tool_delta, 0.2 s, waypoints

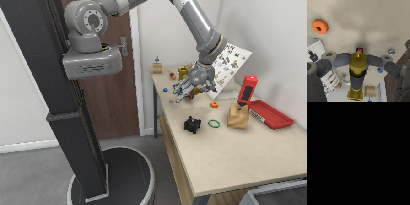R 209 382 678, 2 93 37, -99 8 -15, 30, tips 0 -28 157, 30 101 174, 0 25 158, -30 101 174. Base. Camera 1295, -1 54 84, 100 1 0

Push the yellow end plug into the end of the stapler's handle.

R496500502500501500486t500526485i500500500m500462476r500500500
